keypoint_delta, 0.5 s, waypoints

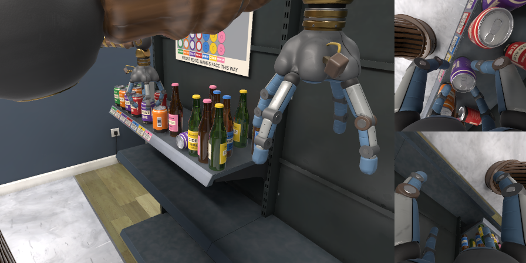R 190 203 467, 0 100 0, -57 0 82, 195, tips 0 -110 179, 109 0 179, 0 109 179, -109 0 179. L -235 401 1314, 1 100 0, -28 0 96, 77, tips 0 48 178, 48 0 179, 0 -48 179, -49 0 179. Base. Camera 502, 0 38 92, 100 -1 0

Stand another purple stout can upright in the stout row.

R500500500500499500500500500r500500500 L500500500493500523506500477t500512500i512500500m500488500r489500500 B500500500
